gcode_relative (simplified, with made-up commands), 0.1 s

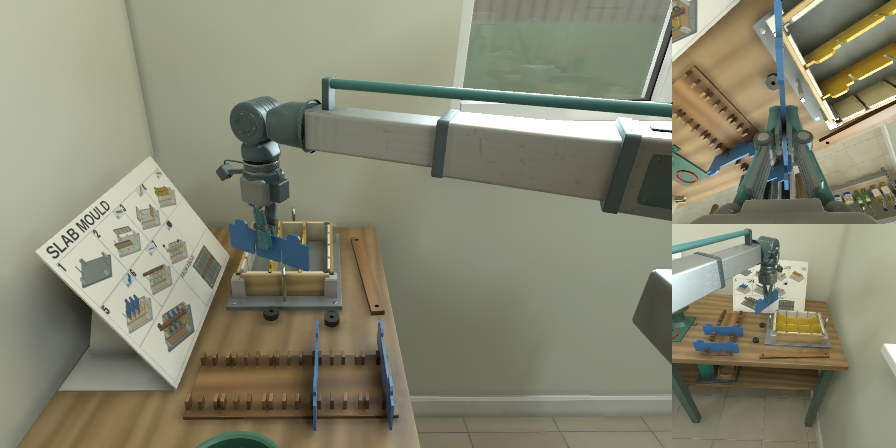R 388 760 168, 0 0 -100, 88 -48 0, 3. Base. Camera -334 623 567, 89 1 -45, 1 -100 1

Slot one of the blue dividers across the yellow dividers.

G91 G1 X20.3 Y-4.6 Z-1.5 A0.0 B0.1 C6.0 S0.0
